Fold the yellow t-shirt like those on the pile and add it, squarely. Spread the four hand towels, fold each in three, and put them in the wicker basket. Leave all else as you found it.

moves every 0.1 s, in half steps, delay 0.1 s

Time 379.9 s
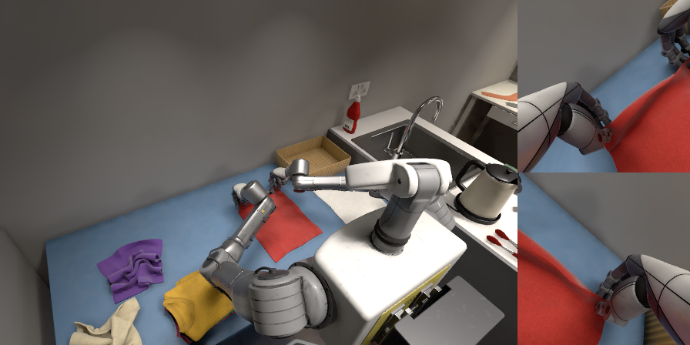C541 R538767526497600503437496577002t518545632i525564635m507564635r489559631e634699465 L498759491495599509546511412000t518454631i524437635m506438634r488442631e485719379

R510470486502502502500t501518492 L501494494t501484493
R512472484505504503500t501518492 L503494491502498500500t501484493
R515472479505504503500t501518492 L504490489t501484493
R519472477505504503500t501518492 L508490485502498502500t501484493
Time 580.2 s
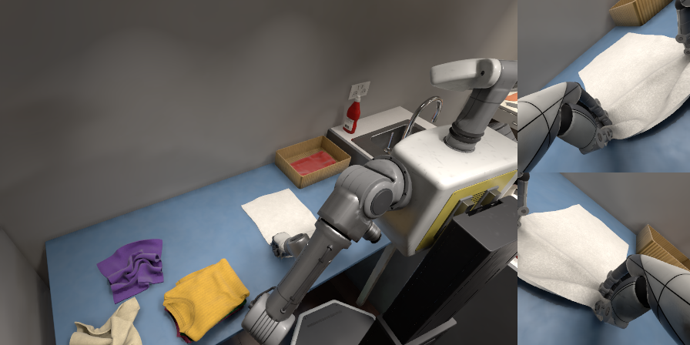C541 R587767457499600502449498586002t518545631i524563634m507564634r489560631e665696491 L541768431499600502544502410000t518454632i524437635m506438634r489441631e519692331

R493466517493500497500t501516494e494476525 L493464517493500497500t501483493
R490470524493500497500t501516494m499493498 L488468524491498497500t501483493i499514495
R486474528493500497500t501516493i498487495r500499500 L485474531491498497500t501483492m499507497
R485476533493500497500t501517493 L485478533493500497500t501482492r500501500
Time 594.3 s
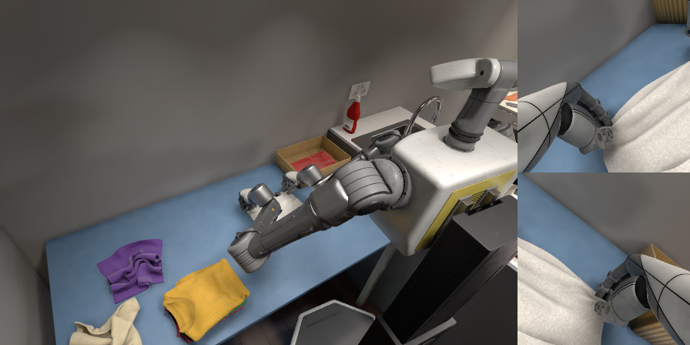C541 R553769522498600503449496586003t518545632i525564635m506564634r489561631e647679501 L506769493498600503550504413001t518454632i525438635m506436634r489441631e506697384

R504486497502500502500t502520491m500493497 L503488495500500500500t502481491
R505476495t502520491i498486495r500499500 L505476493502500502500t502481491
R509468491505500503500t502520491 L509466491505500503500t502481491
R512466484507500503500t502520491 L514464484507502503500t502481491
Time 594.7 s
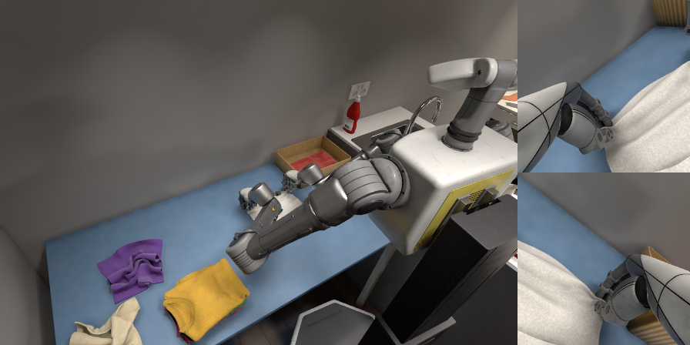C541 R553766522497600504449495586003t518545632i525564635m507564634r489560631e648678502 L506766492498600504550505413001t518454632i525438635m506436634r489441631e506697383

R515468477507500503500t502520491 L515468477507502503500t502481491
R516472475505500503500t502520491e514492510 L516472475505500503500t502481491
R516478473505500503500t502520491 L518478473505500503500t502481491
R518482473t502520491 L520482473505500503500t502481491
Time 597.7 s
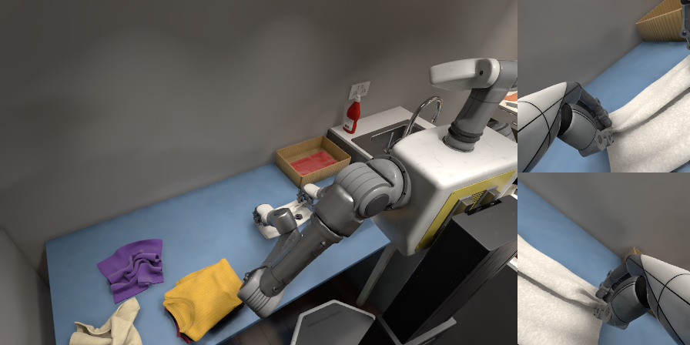C541 R568763498490598517448480583014t516536634i525567635m506567635r489567631e662686500 L522763467490598517548520415014t516463634i525434635m507433635r489433631e515700353

R499494504489500494500t500497500i500502500r500502500 L501496506487500494500t499503500i500498500
R499494504487500492500t499495500i500505500m500505500r500505500e490480514 L499496506487500492500t499505500i500495500m500495500r500494500
R499496506487500492500t500499500i500501500m500502500r500502500 L499496506485500492500t500501500i500499500m500498500r500498500
R497496507485500492500t499497500i500504500m500504500r500504500 L499494508485500492500t499504500i500496500m500496500r500496500
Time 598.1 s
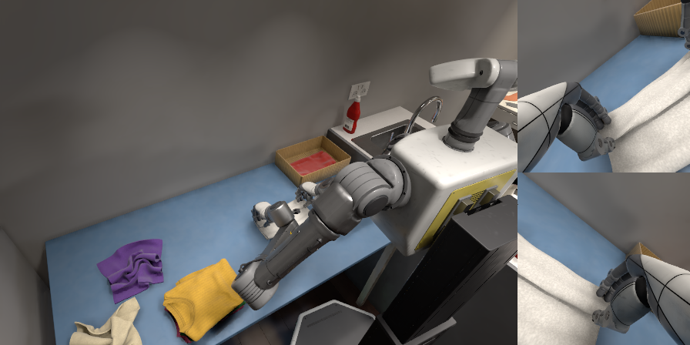C541 R568762498496600508448491585024t515530634i525571636m506571635r489571631e661683502 L522762468496600508549509414024t515470634i525429635m507429636r489429631e511699358

R496496511482498489500t500499500i500502500m500502500r500502500 L498496511482500491500t500502500i500498500m500498500r500498500
R492498513477498485500t499495500i500505500m500505500r500505500 L494498515478504487500t499505500i500495500m500495500r500495500
R488498516477498485500t500499500i500501500m500501500r500501500e473466518 L493498519473504486500t500502500i500498500m500498500r500498500
R488498514478498487500t499496500i500504500m500504500r500504500 L495496521476504488500t499504500i500496500m500496500r500496500
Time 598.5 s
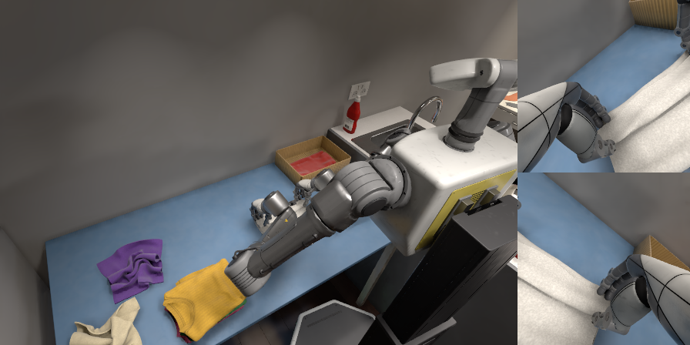C541 R566762501506600492447510584032t515527634i525575636m506575635r489576631e657677506 L521762470505599491548490413033t515474634i525425635m507425636r489424631e504695369

R491502509482498489500t499494500i500506500m500506500r500506500 L501500516480504491500t499505500i500494500m500494500r500495500
R496510501489498494500 L505510507489502494500t499505500m500495500r500495500e489492534
R503512493495500497500 L508514497495500497500i500497500e498498514
R510508486m500501500 L508506489
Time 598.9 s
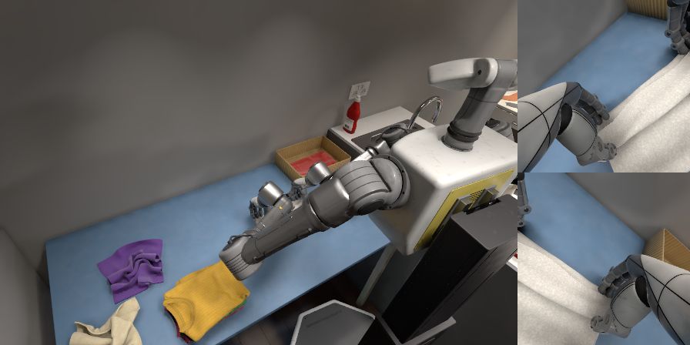C541 R565764501511598483447521582042t514521634i525580636m506580635r489581631e654674507 L521764472510598482546479413042t514478634i525420635m507420636r489419631e502693375

R513500482 L515500479
R518500473500498502500 L518498473500502500500
R521500468 L521500468
R525500464500498500500 L523500464
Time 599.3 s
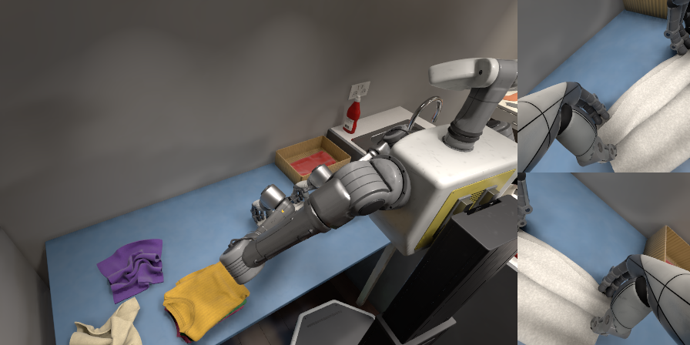C541 R567765497511598483446520582044t514521634i525581636m506581635r489582631e655676506 L523764468510598482545479413043t514479634i525419635m507420636r489419631e502693373

R525500464e510504498 L525498464500502502500
R523500464 L525498464
R524500462500498500500 L524498462500504500500
R528500457 L526500457
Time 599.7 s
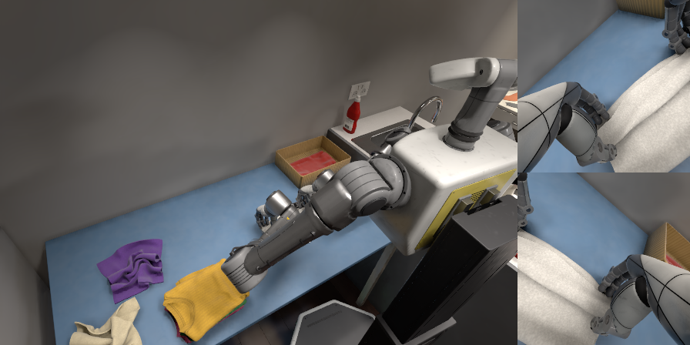C541 R572765489511598483445520581044t514521634i525581636m506581635r489582631e659678505 L529765459509598482543479412043t514479634i525419635m507419636r489419631e504694365

R529500455498498498500 L528498457500504500500
R530498457498496498500e512508498 L530498457498506500500
R526498459500496500500i500499500e510506498 L528498459
R523500466e508506497 L523500466500504500500
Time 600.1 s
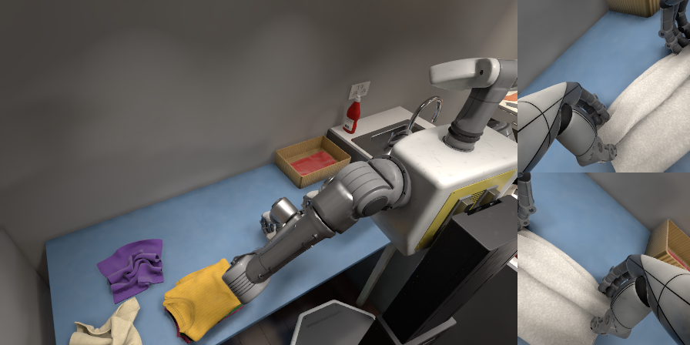C541 R578764480512598483444520580044t514521634i525581636m506581635r489582631e663681504 L534764451508598481541479411043t514479634i525419635m507419636r489419631e505694358

R515496477500498500500i500500499m500501500 L515494477t500501500i500499500m500499500r500499500
R508486487500496500500i500501500 L509486491502502500500
R502472498505496503500t500498500i500502500m500502500r500502500 L504472499504500501500t500502500i500498500m500498500r500498500e491492497
R496456503509496507500 L501456506509500505500e489488496
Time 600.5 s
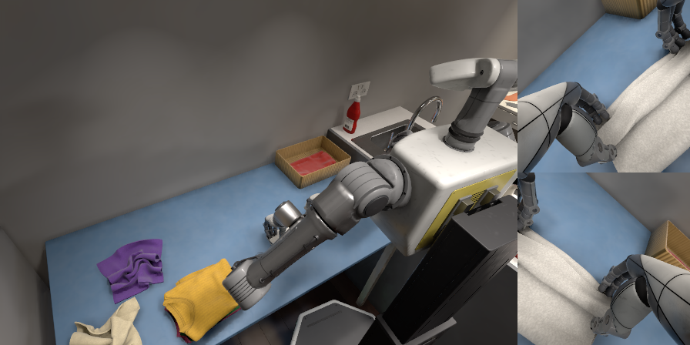C541 R580763477512598484442520579045t514521634i525581635m506582635r489582631e663681504 L536763448508598482539480410045t514479634i525419635m507419636r489418631e506693355

R489450508511498508500t500497500i500502500m500502500r500503500 L498448514513500506500t500503500i500498500m500498500r500498500e490490500
R480456517511500506500i500502500 L494456523513500506500r500498500
R477468522509500507500i500502500m500502500 L491468530511500504500i500498500m500498500r500498500
R479478523507500505500 L491478532507500503500t500501500
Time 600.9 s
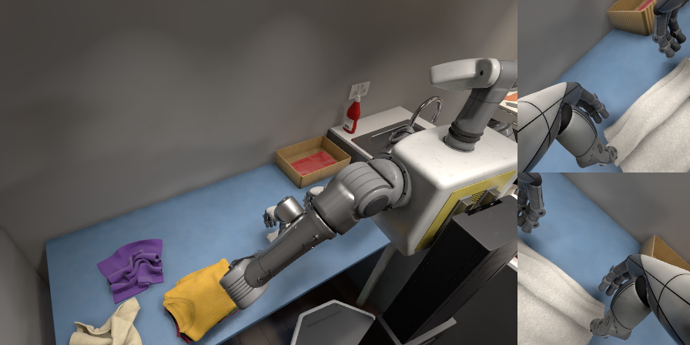C541 R575753480506600493440509580050t513518634i525584635m507584635r488585631e662677507 L534753453504600491540490409050t513482634i525416635m507416636r489416631e503691355

R486488516 L494486523505500503500
R495494507
R500496500500500502500 L502498502
hold
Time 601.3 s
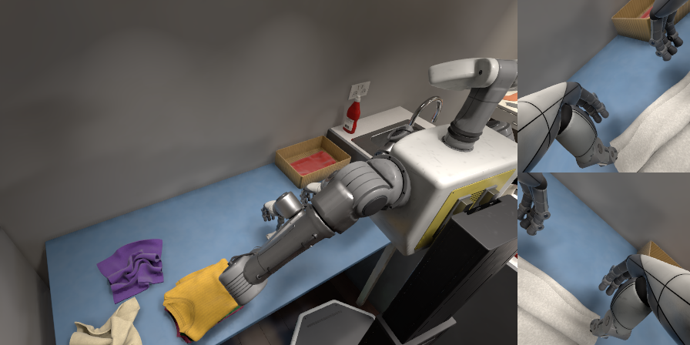C541 R573752483505600494440508580051t513518634i525584635m507585635r488585631e661676507 L533751456503600493540493409051t513483634i525416635m507415636r489415631e503691357

hold
R502500498t500502500i500499500m500499500r500498500 Lt500498500i500501500m500501500r500502500
Rt501508499i500496500m500498500r500494500 L502500498500498500500t501493499i500504499m500503499r500506500
R499502496500502500500t500502500i500499500r500499500 L502502498500496498500t500498500i500501500m500502500r500501500
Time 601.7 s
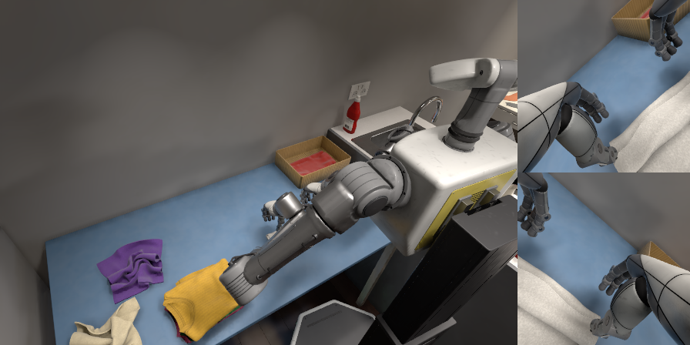C541 R573752482504600494440507580049t513518634i525584635m507584635r488584631e662676507 L533751456503600493540493409050t513482634i525416635m507416636r489416631e503691357

R499504494t501504500i500496500m500496500r500497500 L502504498500494498500t501497500i500504500m500505500r500503500
R499508494498504498500t501503500i500495500m500495500r500495500 L502506498498496500500t500497500i500504500m500505500r500505500
R499510496t501506500i500493500m500494500r500493500 L502510498498496500500t501495500i500506500m500506500r500507500
R499514496498502498500t501504500i500495500m500492500e491502497 L502512500498496498500t501492500i500507500m500505500
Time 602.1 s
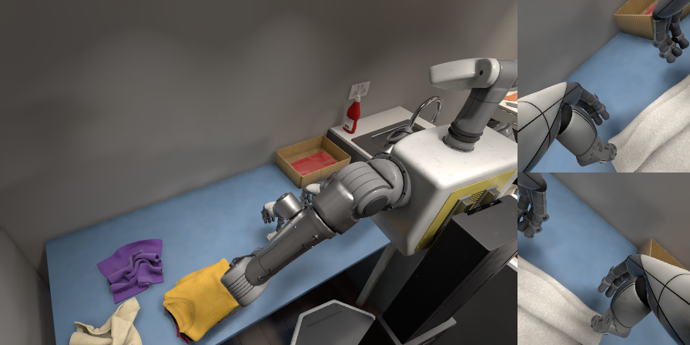C541 R572753482505600493442509581039t514524634i525578635m506579635r489578631e661678506 L533753456504600492543492410040t514477634i525421635m507421635r489421632e504692357

R499514496t501505500i500494500r500495500 L502514500498496498500t501496500m500506500r500505500
R500516498498502498500i500495500m500495500r500495500 L502516500496498499500t501494500i500507500m500505500r500505500
R502518498496502499500t501505500i500494500m500494500r500494500 L500518498496498499500i500505500m500506500r500507500
R502518498496500499500t501507500i500495500r500495500 L500518498496498499500t501493500i500505500m500505500
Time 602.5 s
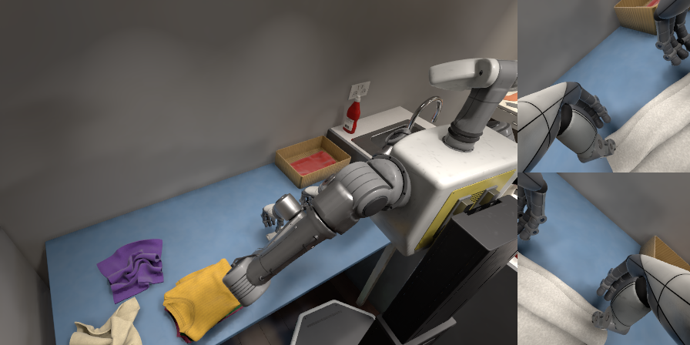C541 R572757481506599491443511582026t515529634i525571636m506572635r489572631e659679505 L533757456505599490545489411026t515470634i525429635m507428635r489428632e505694358

R502518498496500499500t501504500i500495500m500495500r500495500 L502518498496498499500t500497500i500505500m500505500r500506500
R500522500495500497500t501504500i500494500m500495500r500495500 L502522500495500497500t500497500i500505500m500505500r500506500
R500526500493500497500t501504500i500494500m500495500r500495500 L500526500493500497500t500497500i500505500m500505500r500506500
R500526500495500497500i500494500m500495500r500495500e493504495 L500526500i500505500m500506500r500506500
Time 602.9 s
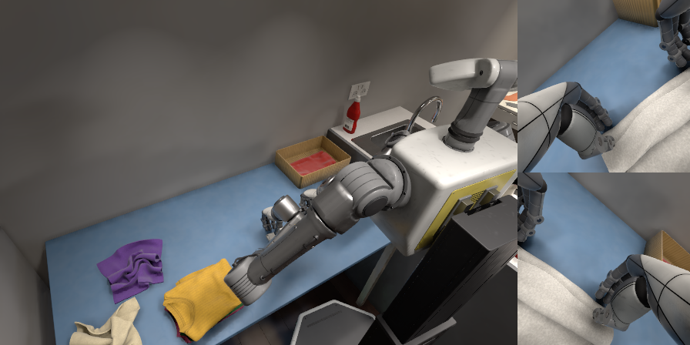C541 R572761481509599488443515581014t516535634i525565636m506565636r489565631e659680504 L533761456508599487546485412015t516466634i525435635m507434636r489436632e506695359

R504524499t501504500i500494500m500494500r500495500e493504495 L502524498498500498500t501496500i500505500m500506500r500506500
R504518499t501504500i500494500m500495500r500495500 L502518498t501496500i500505500m500506500r500506500
R502512500i500494500m500494500r500495500 L502510498i500505500m500506500r500506500
Rt501504500i500494499m500494500r500495500 L502504498t501496501i500505500m500506500r500506500
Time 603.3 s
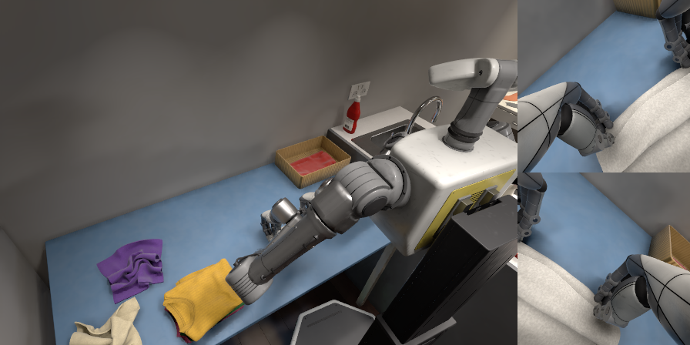C541 R572766481510599486444517581002t517540634i525558636m506559635r489559631e658682503 L532766456509598485545482413004t517461634i525441636m507441636r489443632e507696360

Rt501505500i500494499m500495500r500495500 Lt501496501i500506500m500506500r500505500
Rm500494500r500495500 L502500500t501495500i500506499m500505499
Rt501506500 Lt501493499
Rt501507499 Lt501492499
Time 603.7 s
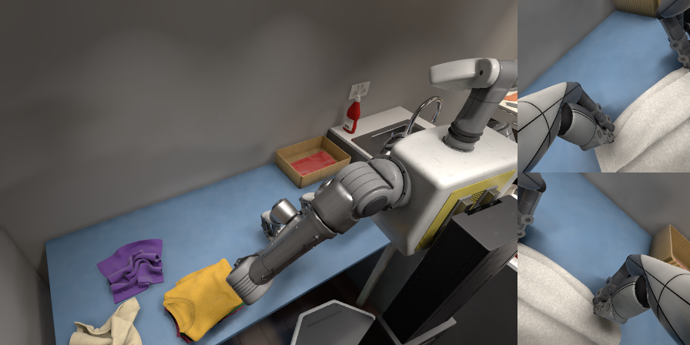C541 R572767481510599486444517581000t517542635i525552635m507552636r489553632e658682502 L532767456509598485546483413000t517458635i525447635m507448636r489448632e507696360

Rt501508499m500499499
R504500497t501510497i499496499m500497498r500499500 Lt501492498i499503499m499502499
Rt502520492i497490496m499495497 Lt502483494i497509497m499506498
R502502500t504530487i495485493m499492496 Lt503474488i495514494m499509496
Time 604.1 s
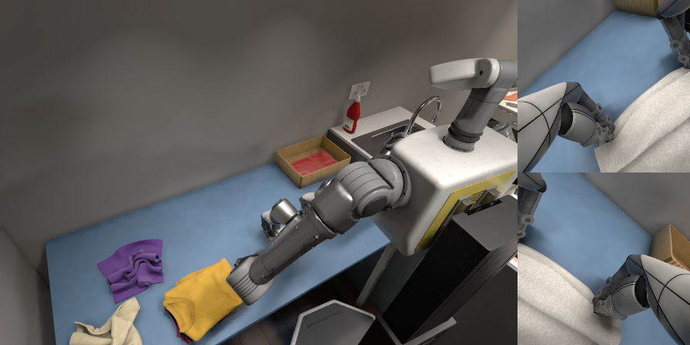C541 R572767481510599486444517581000t517544635i526552635m507551636r489552632e658682502 L532767456509598485546483413000t517455635i526446636m506447636r489449632e507696360

R502502500t504529487i495484493m499492496 L502500500t503471486i495516493m499510495
Rt503528487 Lt503473487i496517492
Rt503527487 Lt503473487
R504500497502500502500t503524489i497485494m500496497r500501500 L503498495505500503500t502477489i497516493m501503497r500499500
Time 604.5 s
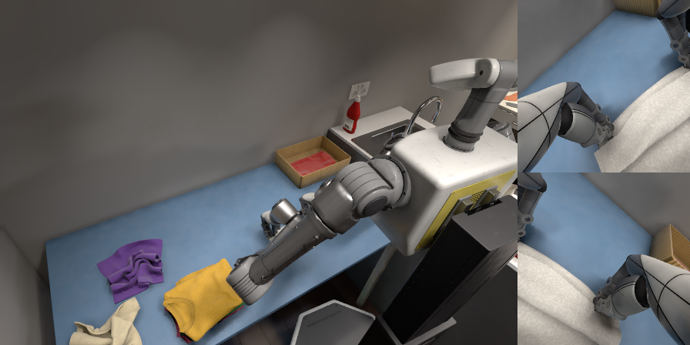C541 R572767481510599486444517581000t518546635i524554636m506549635r489551632e658682502 L532767456509598485546483413000t518452634i525444636m505453634r489449632e508696360

R507498493509500507500t501512494i499494497m500503499r500506500 L505498493511500506500t501490495i498508496m501496499r500494500
R509498491512500510500t500502499i499500499m500505500r500505500 L509498491515500508500t500500499i499502499m501492502
R509498491509500507500t499494500i496505500m500510501r500508500 L509496491511500506500t499509501i499494500m500489502r500491500
R507500493507502503500t500497501i499504500m500506501r500502500 L507498491507500503500t499506501i499499499m501492503r500497500
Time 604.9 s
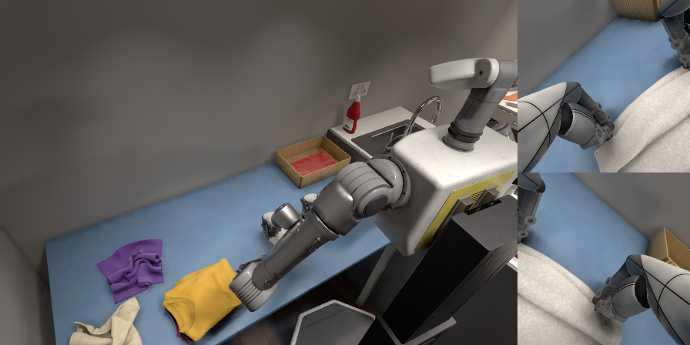C541 R572767480505600492443510582000t518546634i526554635m506552634r489556631e659684501 L533767454505600492546491412000t518452633i525442636m506450633r489444632e510697356

R505500493505502503500t499494501i500508500m500507502r500504500 L505500493504500501500t499508501i500497499m501490502r500495500
R505500493t499496501i500506500m500503501r500501500 L503500493t499504501i500499500r500499500
R507500493502498502500t499492501i499508499m500507501r500505500 L505498493502500502500t499506501i500495500m500492501r500495500
R507500493i500505499m500505500r500503500 L507498493502500502500i500498500r500497500
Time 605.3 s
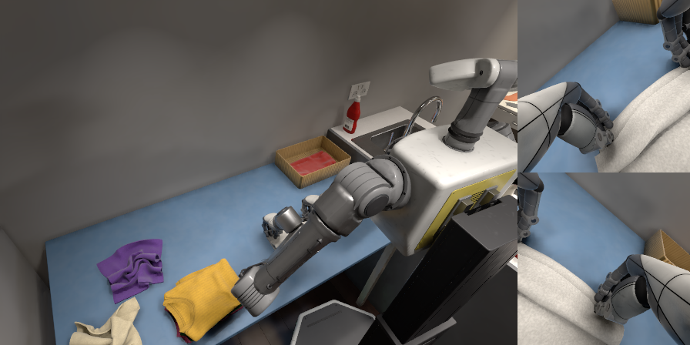C541 R573767479504600494444507582000t517543634i525560635m506559635r489560631e660686500 L533767453503600495546494411003t517459634i525439636m507441634r489439632e511697353

R507500493502500502500t498490500i500508499m500508500r500505500 L507498493502500502500t499508500i500495500m499491501r500494500
R507500493i500505500m500505500r500502500 L505498491t499504500i500499500m500495501r500498500
R507500493t498489500i500504501m500508500r500505500 L505500491t499507500i500496500m500493501r500496500
R507500493t498490500i500501501m500507500r500504500 L505500493502500502500t499504500i500498500m500496501r500499500
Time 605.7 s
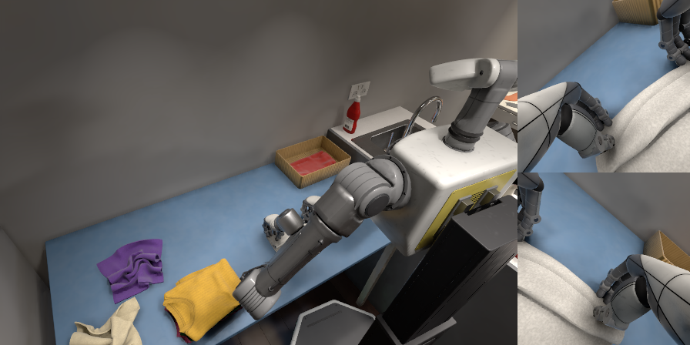C541 R574767478503600496443505582016t516535634i524568634m506566634r489565631e661686499 L534767452503600496546495411016t516465634i525435636m506432635r489434632e513697351

R507500493502500502500t498488500i500503501m500511501r500507500 L505500493t499507500i500495500m500493500r500495500
R509500493t498489500i500503500m501509501r500506500 L505498493t499504500i500497500m500496500r500498500
R507500493t498488500i500506500m501511501r500508500 L505498491t499507499i500495500m500493500r500495500
R507500493r500505500 L505500491t499504499
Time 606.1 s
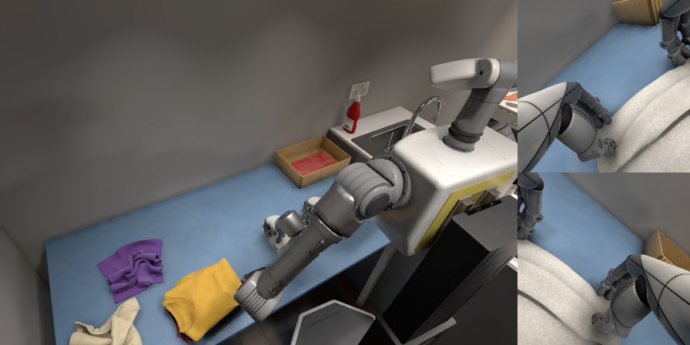C541 R575767476502600497443504582031t515526633i525571635m507574635r489572631e662687499 L535767451502600497546496411026t515471634i525430636m506428635r489430632e513698349

R505500493t498489500i500507500m500511500r500507500 L505500493t499507499i500495500m500493500r500494500
R505500495m500510500r500505500 L505498493t499503500r500496500
R505500495t498490500i500507500m499512500r500507500 L505498493502500502500t499506500i499494499m500493500r500494500
R507500495i500505500m499503501r500506500 L505500493t499503500i499495499m500494500
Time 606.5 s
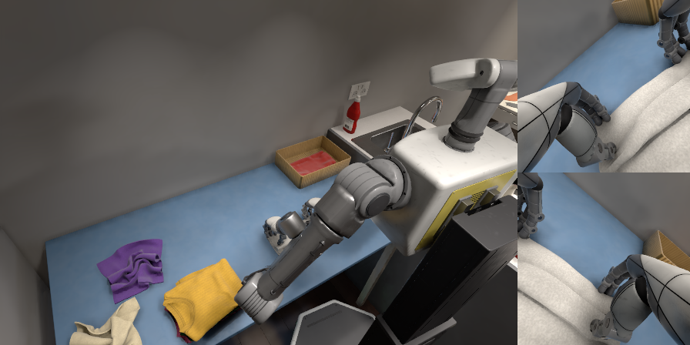C541 R576767475502600497443504582051t513516633i525579635m507587635r489580631e662688498 L536767449502600497546497411038t514477633i525424636m506421635r488423632e514697348

R507498493502500502500t498490500i500507501m500501501r500510500 L507500493t499507501i499491500m500491500r500493500
R507498493t499492500i500506501r500510500 L507498493t499505501i500495500m500494500r500496500
R507500493t499491499i500508500m500503500r500513500 L505498493t499508500i500495500m500492500r500494500
R507500493t499495500i500505500m500502500r500505500 L505500493t499506500
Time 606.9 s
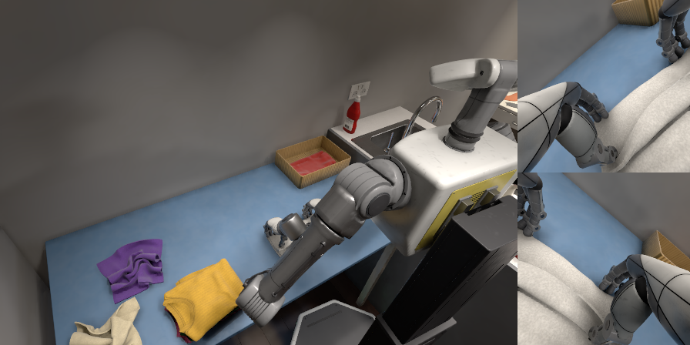C541 R577767474502600498443503582064t512507633i525587636m507588635r489590631e663688498 L536767448501600498546497411051t513482634i524416635m506414635r488418632e515698347

R507498493t499494500i500506500m500505500r500504500 L505500493t499509499i500495500m500492500r500494500
R505498493t500499501i500505500m500505500 L507498491t499506500i500497500m500495500
R505500493i500507500m500508500r500505500 L505498491t499508500i500495501m499493501r500494500
R507500493 L505500493i500496500
